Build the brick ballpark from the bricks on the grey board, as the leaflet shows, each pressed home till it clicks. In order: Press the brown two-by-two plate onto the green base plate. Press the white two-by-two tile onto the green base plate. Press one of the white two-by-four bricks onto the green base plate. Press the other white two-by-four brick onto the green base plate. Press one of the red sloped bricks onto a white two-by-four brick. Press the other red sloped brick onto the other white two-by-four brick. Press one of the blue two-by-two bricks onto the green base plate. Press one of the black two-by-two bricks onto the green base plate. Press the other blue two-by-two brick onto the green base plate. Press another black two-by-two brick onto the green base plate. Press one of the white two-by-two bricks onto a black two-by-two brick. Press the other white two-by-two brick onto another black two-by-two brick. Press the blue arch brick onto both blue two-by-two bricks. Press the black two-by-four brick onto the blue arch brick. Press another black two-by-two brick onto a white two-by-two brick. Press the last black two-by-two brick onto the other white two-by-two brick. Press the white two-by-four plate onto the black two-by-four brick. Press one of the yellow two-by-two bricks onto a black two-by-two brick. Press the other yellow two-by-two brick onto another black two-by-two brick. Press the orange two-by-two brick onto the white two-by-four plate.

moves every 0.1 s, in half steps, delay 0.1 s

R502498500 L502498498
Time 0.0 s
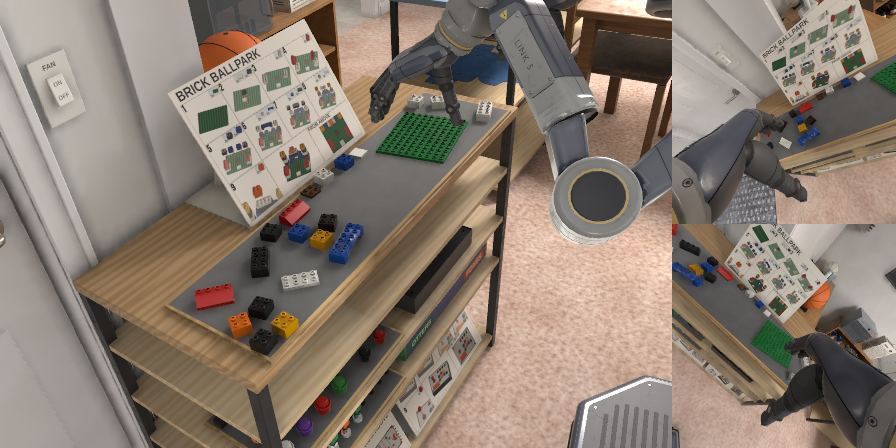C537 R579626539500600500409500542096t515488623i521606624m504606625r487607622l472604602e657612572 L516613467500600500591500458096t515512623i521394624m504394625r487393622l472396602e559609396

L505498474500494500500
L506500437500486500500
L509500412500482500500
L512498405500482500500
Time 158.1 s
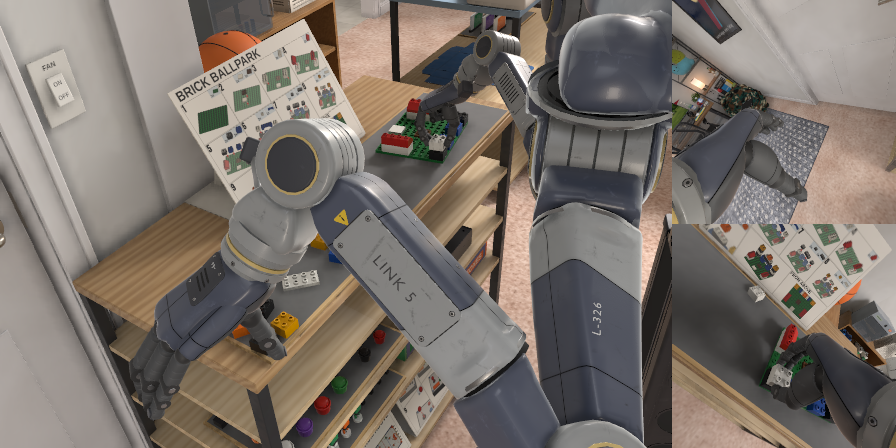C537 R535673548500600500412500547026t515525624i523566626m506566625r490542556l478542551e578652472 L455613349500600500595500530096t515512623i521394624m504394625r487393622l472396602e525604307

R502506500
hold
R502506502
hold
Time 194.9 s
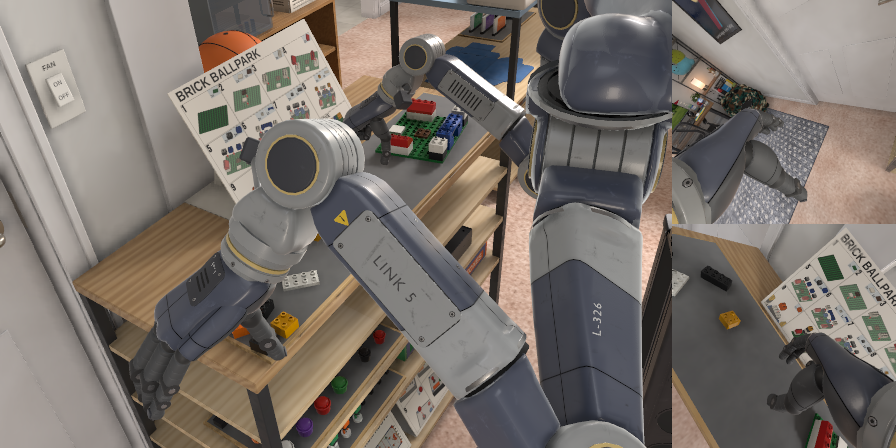C537 R493663516501600500401501516058t515510625i524583625m506583625r490540566l478539560e575652480 L455613349499600500595500530096t515512623i521394624m504394625r487393622l472396602e525604307

R429500428498488502500e478496531
R429502428498488502500
R429502430500488502500
R429502428500488502500
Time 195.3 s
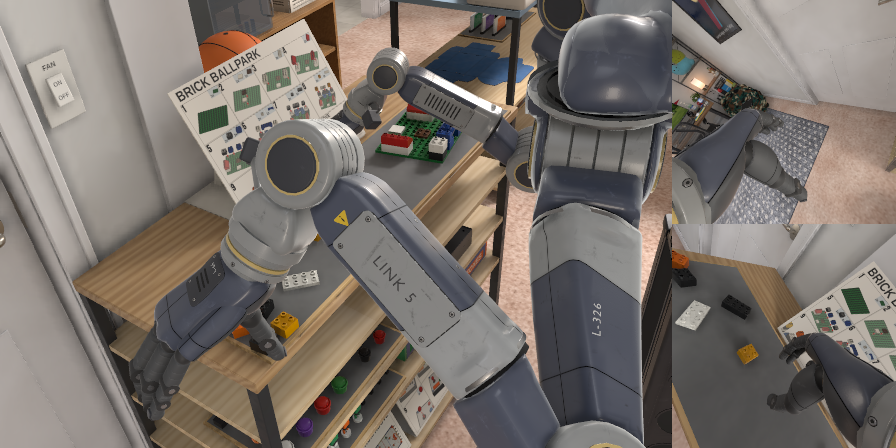C537 R477664500500600500400500506058t515510625i524583625m506583625r490540566l478539560e570651487 L455613349499600500595500530096t515512623i521394624m504394625r487393622l472396602e525604307

R429504430498488500500
R429506430498488500500
R429508430500488502500
R431510429500492502500
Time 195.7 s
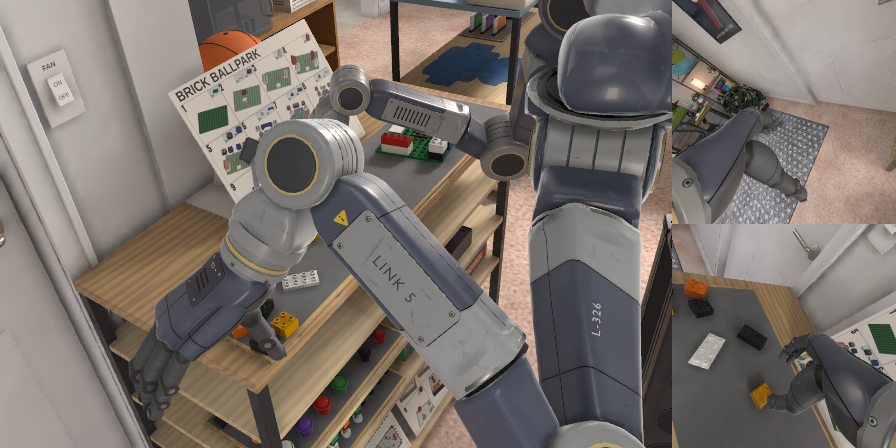C537 R461665484501600500400501497058t515510625i524583625m506583625r490540566l478539560e558647493 L455613349499600500595500530096t515512623i521394624m504394625r487393622l472396602e525604307

R434512435498496502500
R445516445
R457518456
R475522473
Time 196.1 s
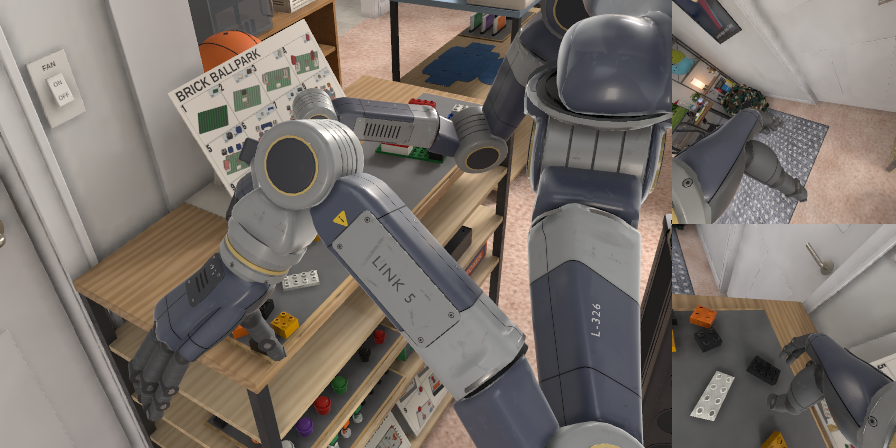C537 R447668471501600500400501494058t515510625i524583625m506583625r490540566l478539560e545643493 L455613348500600500595500530096t515512623i521394624m504394625r487393622l472396602e525604307

R490522490
R500514498
hold
hold
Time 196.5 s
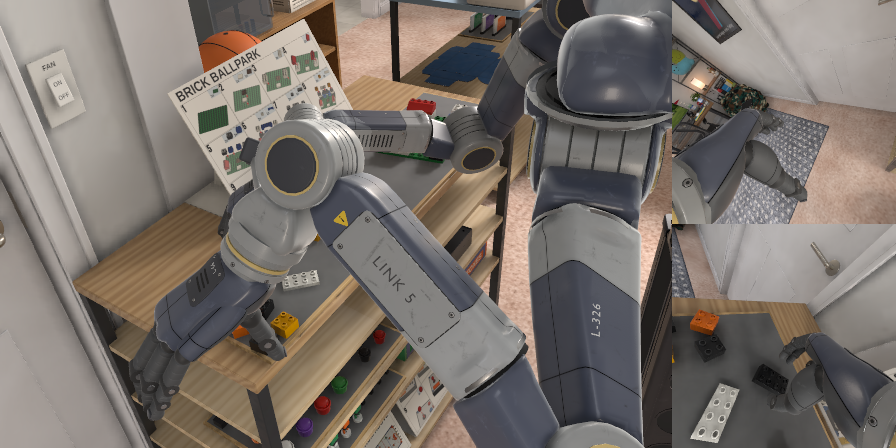C537 R444672468500600499400500494058t515510625i524583625m506583625r490540566l478539560e542642492 L455613348500600500595500530096t515512623i521394624m504394625r487393622l472396602e525604307

hold
R503498503500498500500
R503500503t500504500i500495500m500496500
R501510504t500505500m500495500
R501524506502500500500i500495500m500495500
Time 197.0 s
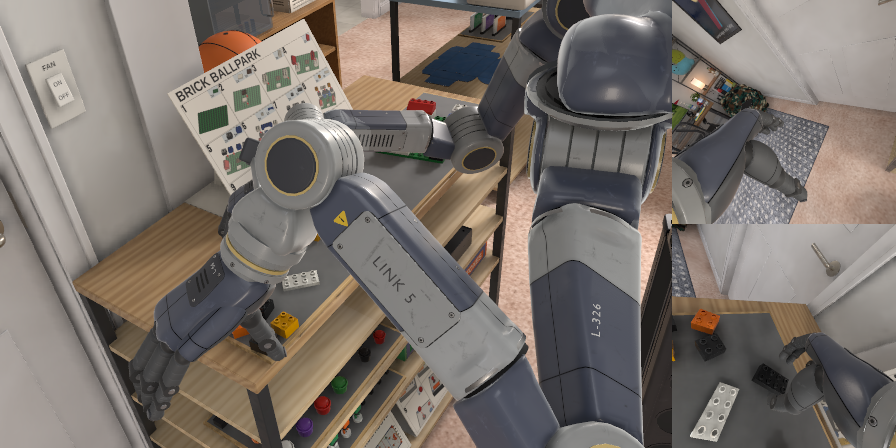C537 R444672468500600499400500494056t515511625i524582625m506582625r490540566l478539560e543642492 L455613348500600500595500530096t515512623i521394624m504394625r487393622l472396602e525604307

R501530506t500504500i500495500m500495500
R502530502t500504500i500495500m500495500
R502524502t500504500i500495500m500495500e505502503
R502518502t500505500i500496500m500495500e503500505
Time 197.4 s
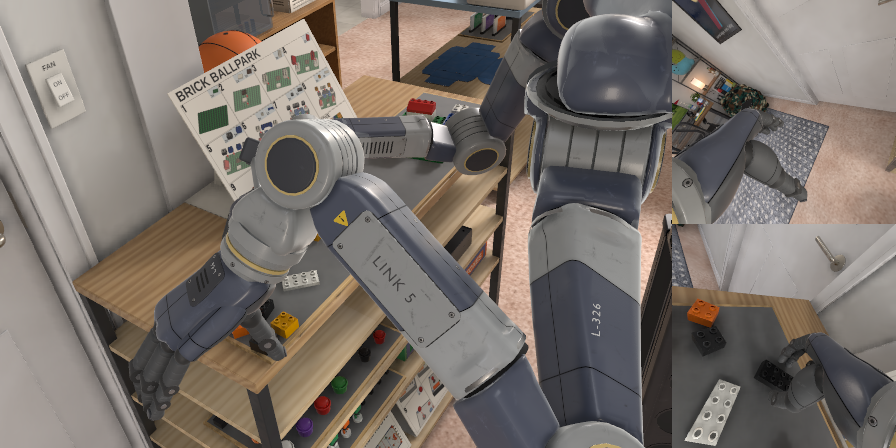C537 R444678469500600500400500494043t515517625i524574625m506575625r490540566l478539560e544642491 L455613348500600500595500530096t515512623i521394624m504394625r487393622l472396602e525604307

Rt500505500i500496500m500495500
Rt500505500i500496500m500495500
Rt500505500i500496500m500495500
Rt500505500i500496500m500495500
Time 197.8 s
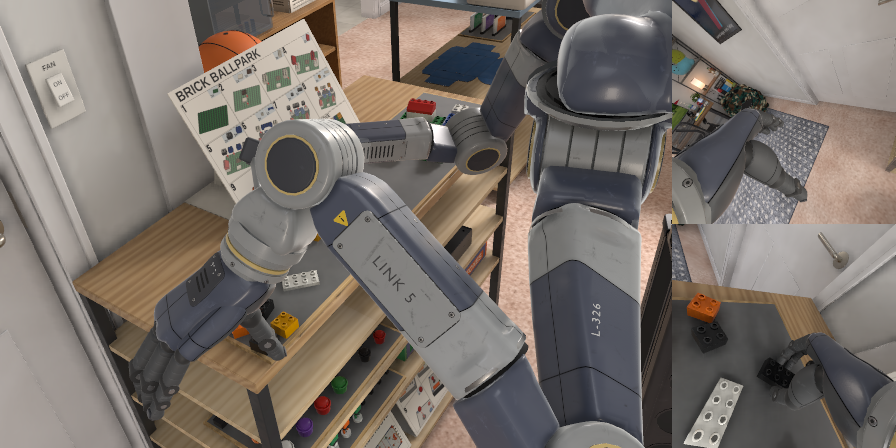C537 R444680469500600500400500494032t515522625i524569625m506569625r490540566l478539560e544642492 L455613348500600500595500530096t515512623i521394624m504394625r487393622l472396602e525604307

Rt500501499i500495500m500499499
Rt501510498i499497499m500496498r500500499l501500499
Rt502520495i499493498m500492497r500500497l501500497
Rt503527492i498490497m499489496
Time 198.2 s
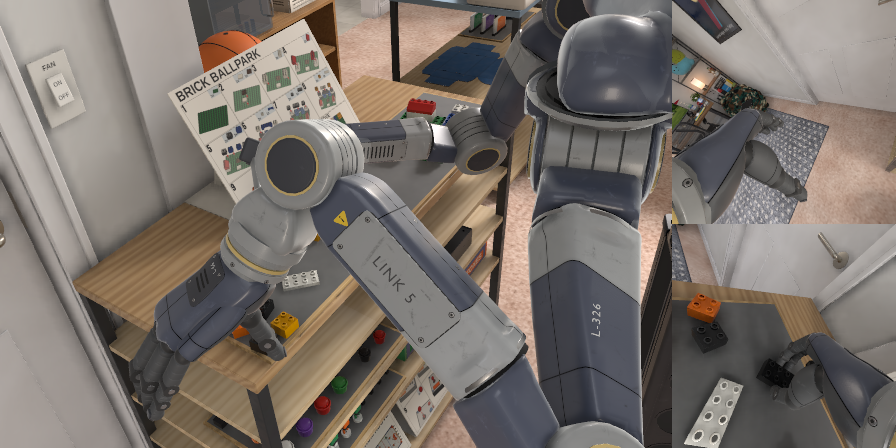C537 R444680469500600500400500494028t515524625i524567625m506567625r490540565l479539559e544642492 L455613348500600500595500530096t515512623i521394624m504394625r487393622l472396602e525604307

Rt502525492m499488496r500500497l501500497
Ri498488496m499487495r500500497l500500498
Rr500500497l500500498
Rr500500497l500500498
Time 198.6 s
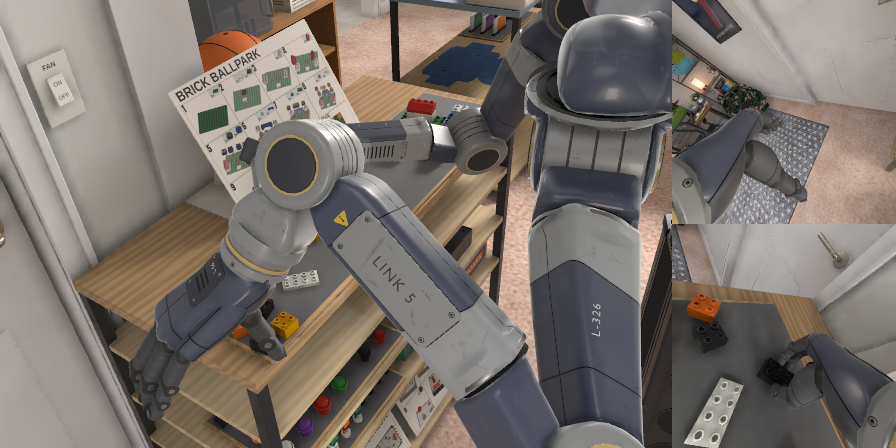C537 R444680469500600500400500494026t515526624i523567625m506567625r490540561l479539555e544643492 L455613348500600500595500530096t515512623i521394624m504394625r487393622l472396602e525604307

hold
Ri499488497r500501497l500501498
hold
hold
R505476505500502500500r500501499l500501499
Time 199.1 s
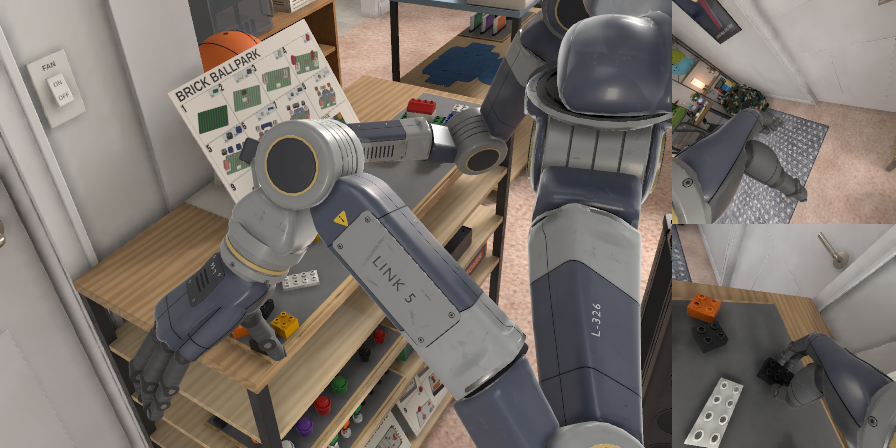C537 R444680469500600500400500494026t515526624i524567625m506566625r490540558l479540553e544643492 L455613348500600500595500530096t515512623i521394624m504394625r487393622l472396602e525604307

R510456510
R529452528500506502500
R552458550500510500500r499501499l500501499
R568468565498512500500
